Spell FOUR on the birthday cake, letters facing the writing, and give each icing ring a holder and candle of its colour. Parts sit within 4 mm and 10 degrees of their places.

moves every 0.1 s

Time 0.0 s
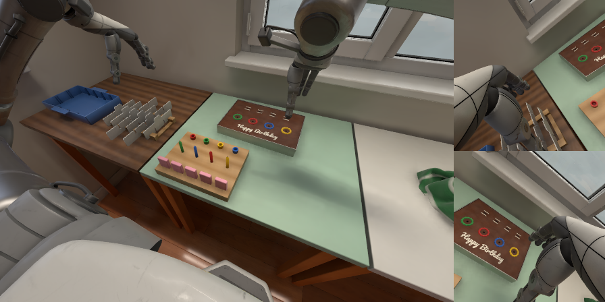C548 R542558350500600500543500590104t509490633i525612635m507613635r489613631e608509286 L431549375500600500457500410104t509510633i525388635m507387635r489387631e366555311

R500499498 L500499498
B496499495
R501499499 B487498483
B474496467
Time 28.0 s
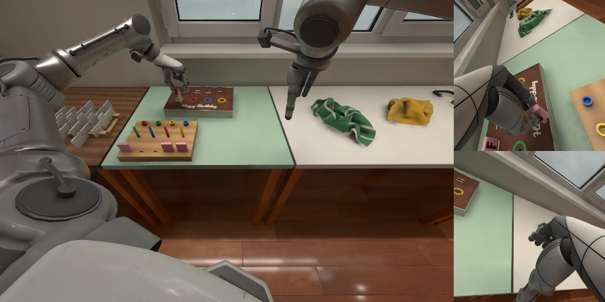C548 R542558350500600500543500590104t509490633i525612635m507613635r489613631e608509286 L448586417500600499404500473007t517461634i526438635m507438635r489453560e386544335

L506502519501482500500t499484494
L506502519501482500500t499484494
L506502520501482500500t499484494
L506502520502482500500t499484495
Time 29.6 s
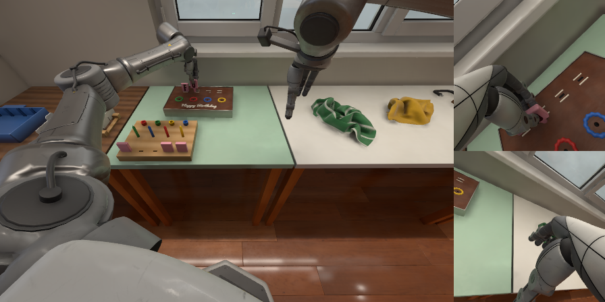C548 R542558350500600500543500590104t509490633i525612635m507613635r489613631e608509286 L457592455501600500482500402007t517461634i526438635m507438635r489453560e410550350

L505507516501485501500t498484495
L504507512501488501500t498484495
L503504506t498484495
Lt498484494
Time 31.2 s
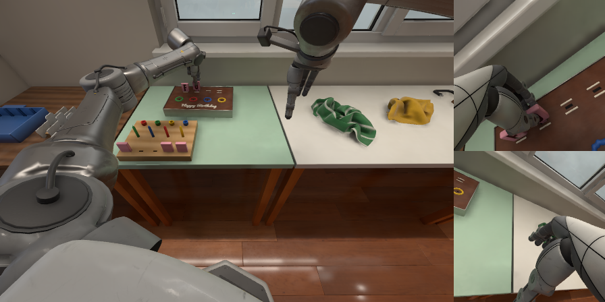C548 R542558350500600500543500590104t509490633i525612635m507613635r489613631e608509286 L458597461500600500497500400007t517461634i526438635m507438635r489453560e420554354

L500504498t498484494
L500504498t498485494
L500504498t498485494
L500503498t498485495
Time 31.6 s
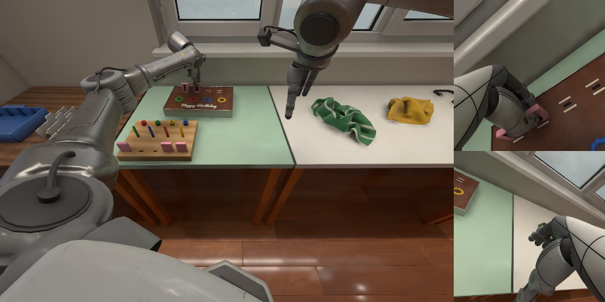C548 R542558350500600500543500590104t509490633i525612635m507613635r489613631e608509286 L458600461500600500497500400007t517461634i526438635m507438635r489453560e419555354

Lt498485495i499507498
L500500498t498484495
Lt498484495
Lt498484495
Lt499492498i499503499m499504499
L500501499t500500499i500501500m500501500
L500502499t500501500i500499500m500499500
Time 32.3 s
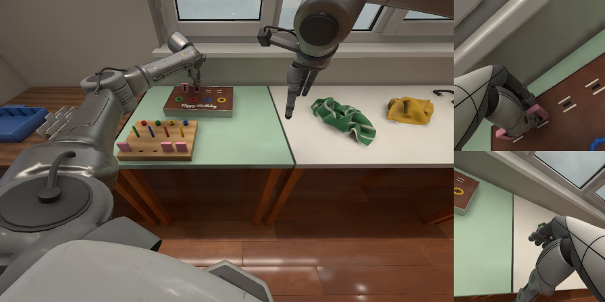C548 R542558350500600500543500590104t509490633i525612635m507613635r489613631e608509286 L458600461500600500497500400009t516463634i526438636m507438635r489453560e419555354

hold
L500500498t500500499i500498500m500499500
Lt500501500m500498500
Lt499504500i500496500m500496500
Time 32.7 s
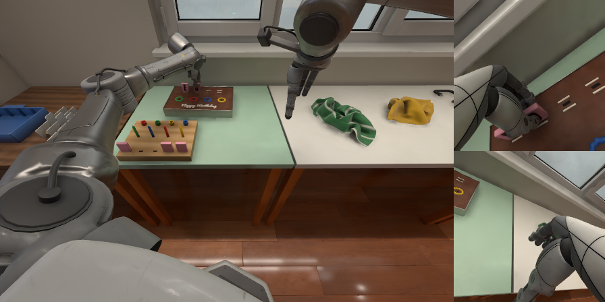C548 R542558350500600500543500590104t509490633i525612635m507613635r489613631e608509286 L458600460500600500497500400012t516464634i526436636m507436635r489453560e419555354

hold
Lt500502500i500496500m500496500r500502504
L500498498m500498500r500501505
Lr500501506
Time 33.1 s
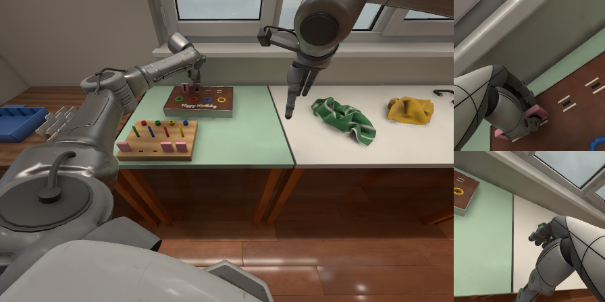C548 R542558350500600500543500590104t509490633i525612635m507613635r489613631e608509286 L458600460500600500497500400019t516467634i526432636m507432635r489455564e419555354

Lr500501506
hold
Lr500502504
L501496498t500502501i500498500m500498500r500501502
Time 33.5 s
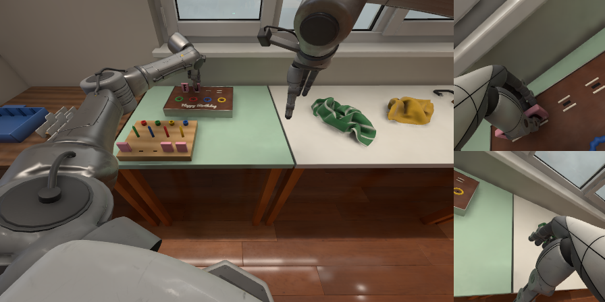C548 R542558350500600500543500590104t509490633i525612635m507613635r489613631e608509286 L458600460500600500497500400020t516467634i526431636m507432635r489456570e419555354

L501487498
L500479497t500502500
L498477492500504500500
L495479487500509500500
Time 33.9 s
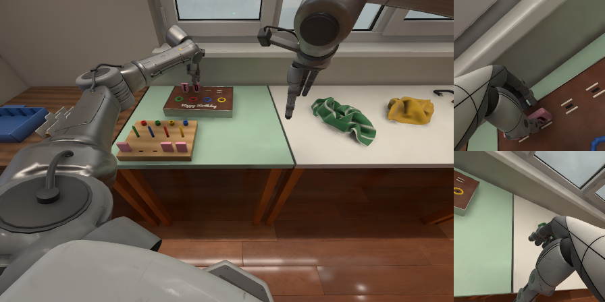C548 R542558349500600500543500590104t509490633i525612635m507613635r489613631e608509286 L458593459500600500495500400024t515469634i526429636m507430635r489457571e417552353

L492483483500514500500e479491491
L491489479500517500500e476491491
L490492478500518500500
L489493477500519500500
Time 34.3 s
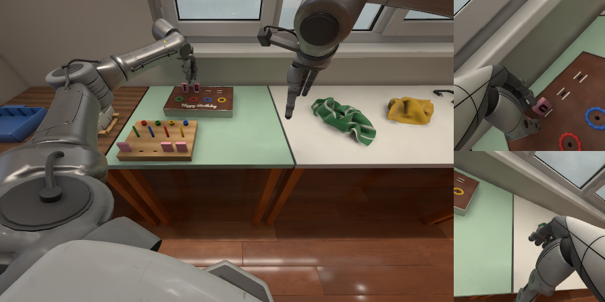C548 R542558350500600500543500590104t509490633i525612635m507613635r489613631e608509286 L454588451500600501471501404024t515470634i526429636m507430635r489457571e406548348

L489496477499519500500
L490497477499518499500
L490498476500518499500
L489499476500518500500
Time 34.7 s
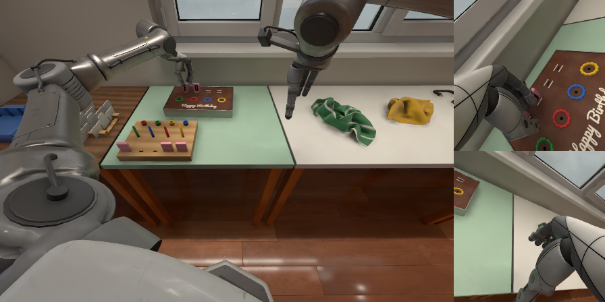C548 R542558350500600500543500590104t509490633i525612635m507613635r489613631e608509286 L450588441500600501446501416024t515470634i526429636m507430635r489457571e395546342

L489499477499519500500
L489499477499519500500
L489500477499518500500
L489500476499518499500
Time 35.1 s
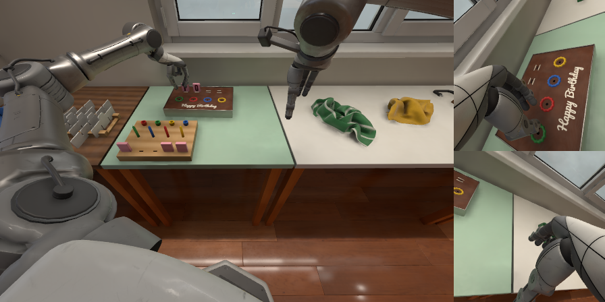C548 R542558350500600500543500590104t509490633i525612635m507613635r489613631e608509286 L445588432499600501425500434024t515470634i526429636m507430635r489457571e388545337

L490500476499519499500
L489500477500519500500
L489500477500518500500
L489499477499518500500
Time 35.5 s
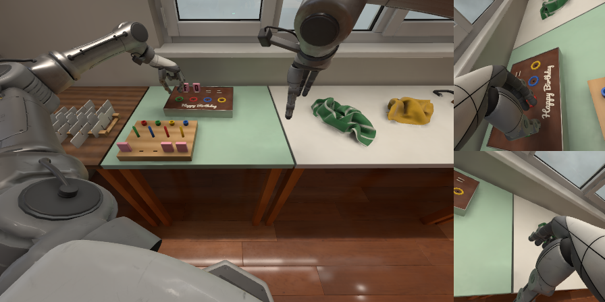C548 R542558350500600500543500590104t509490633i525612635m507613635r489613631e608509286 L440588422500600501409501458024t515470634i526429636m507430635r489457571e383543332

L489500477499519500500e497496496
L489500477499519500500e497498496
L490499477499518500500e498502499
L489500476499518500500e497501497
